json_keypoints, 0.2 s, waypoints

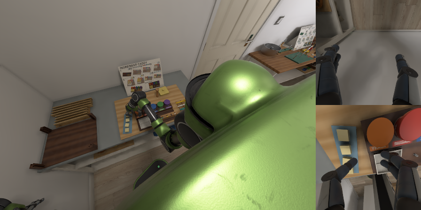R 524 -216 101, -1 -1 -100, -51 -86 1, 54, tips 0 -35 145, 12 36 147, -12 36 147. L 407 530 84, 11 8 -99, -86 50 -6, 126, tips 0 75 145, 12 -74 147, -12 -74 147. Base. Head -45 55. Camera 84 -50 871, 40 -40 -82, -70 -71 0
{"right": {"points": [524.7, -215.4, 220.6, 542.5, -184.8, 100.1, 504.6, -248.1, 101.0], "thumb": [0.0, -34.8, 145.3], "index": [11.5, 36.5, 146.8], "middle": [-11.5, 35.9, 146.7]}, "left": {"points": [393.6, 520.1, 202.6, 344.1, 566.4, 79.6, 470.2, 493.2, 87.9], "thumb": [0.0, 75.2, 145.4], "index": [11.5, -74.1, 146.5], "middle": [-11.5, -74.1, 146.5]}, "base": [0.0, 0.0, 0.000], "head": [-0.780, 0.964]}

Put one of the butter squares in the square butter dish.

{"right": {"points": [588.6, -190.3, 221.5, 606.1, -163.2, 101.3, 570.5, -218.5, 101.7], "thumb": [0.0, -30.7, 145.3], "index": [11.5, 31.8, 146.8], "middle": [-11.5, 31.1, 146.7]}, "left": {"points": [392.4, 519.8, 202.6, 343.5, 566.1, 79.3, 470.0, 493.6, 88.5]}, "base": [0.0, 0.3, 0.001]}
